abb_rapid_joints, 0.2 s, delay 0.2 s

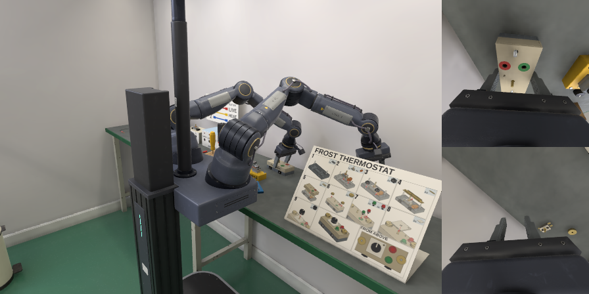R joints -16 73 -84 79 76 55 69, 587 -442 141, 31 -14 -94, -65 69 -32, 39. L joints -17 80 9 56 -52 69 -48, 589 35 39, 5 35 -94, -99 14 0, 66. Torso joints 583. Base. Camera -572 -877 612, 60 73 -31, 77 -64 0
T_ROB_R: MoveAbsJ [-15.7,72.6,-84.4,79.2,76.1,54.6,68.7], vmax, fine, tool0;
T_ROB_R: g_MoveTo 38.9;
T_ROB_L: MoveAbsJ [-17.1,80.0,8.7,55.7,-52.1,68.7,-48.1], vmax, fine, tool0;
T_ROB_L: g_MoveTo 65.6;
Set_torso [582.6];
Set_base [0.0,0.0,0.0];

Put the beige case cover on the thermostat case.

T_ROB_R: MoveAbsJ [-15.7,72.6,-84.3,79.2,76.2,54.6,68.7], vmax, fine, tool0;
T_ROB_L: MoveAbsJ [-17.1,79.7,8.5,56.4,-49.2,70.6,-41.1], vmax, fine, tool0;
T_ROB_L: g_MoveTo 62.8;
Set_base [0.0,-0.2,0.0];
